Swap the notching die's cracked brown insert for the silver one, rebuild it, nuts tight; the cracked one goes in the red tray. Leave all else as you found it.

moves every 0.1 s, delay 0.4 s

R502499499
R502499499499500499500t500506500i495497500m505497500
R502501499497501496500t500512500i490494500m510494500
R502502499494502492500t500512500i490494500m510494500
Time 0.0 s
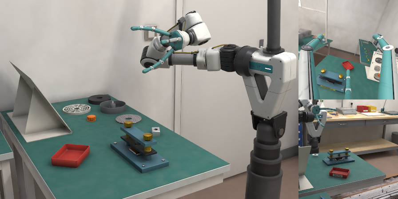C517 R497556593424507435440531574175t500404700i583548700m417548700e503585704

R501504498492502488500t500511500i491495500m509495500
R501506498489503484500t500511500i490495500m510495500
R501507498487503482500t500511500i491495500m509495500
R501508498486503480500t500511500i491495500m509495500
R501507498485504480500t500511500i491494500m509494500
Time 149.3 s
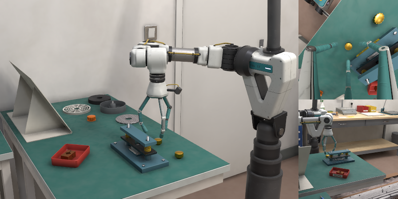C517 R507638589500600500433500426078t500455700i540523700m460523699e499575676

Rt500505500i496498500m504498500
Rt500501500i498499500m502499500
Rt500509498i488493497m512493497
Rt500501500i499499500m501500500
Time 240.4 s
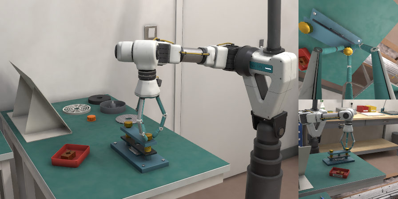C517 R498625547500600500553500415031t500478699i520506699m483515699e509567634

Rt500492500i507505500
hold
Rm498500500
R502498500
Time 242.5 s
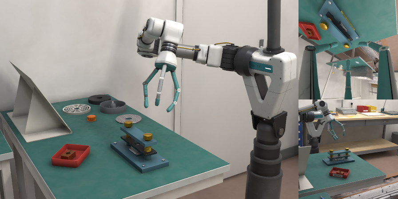C517 R507603567480582447585488449080t500454700i540523699m460523700e500568684

R505497505
R503499501499498501500
R502499500
hold
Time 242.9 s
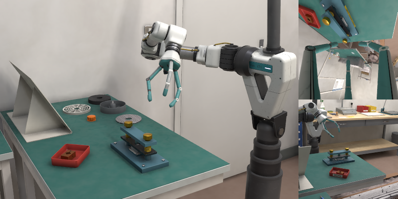C517 R511600575479568430593491464080t500454700i540523699m460523700e504575706

hold
hold
hold
hold
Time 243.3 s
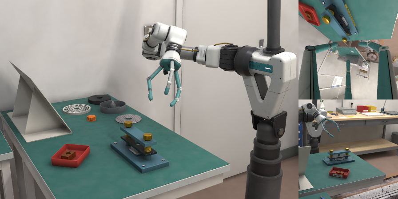C517 R512600576480567428594492466080t500454700i540523699m460523700e505576709

hold
hold
hold
hold
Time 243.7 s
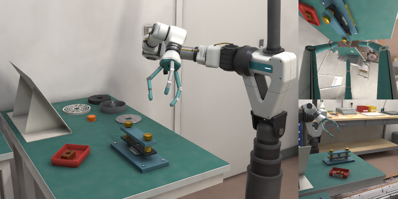C517 R512599576480567428594492467080t500454700i540523699m460523700e505576709

hold
hold
hold
hold
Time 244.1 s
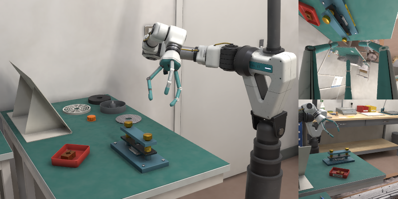C517 R512600576480567428594492467080t500454700i540523699m460523700e505576709

done
